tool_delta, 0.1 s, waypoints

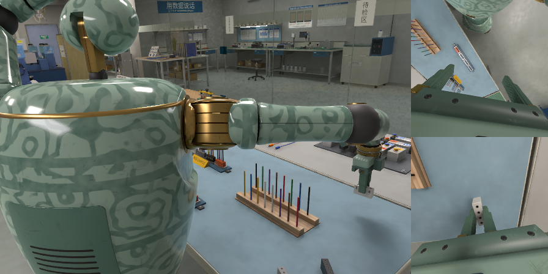R 482 506 848, 1 100 -1, 73 -1 68, 16. L -292 36 914, 0 100 0, -99 0 15, 110. Base. Camera 1405, -2 34 94, 100 6 0

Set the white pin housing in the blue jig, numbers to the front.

R521487457501500501485 L501501500500500500500 B500500500
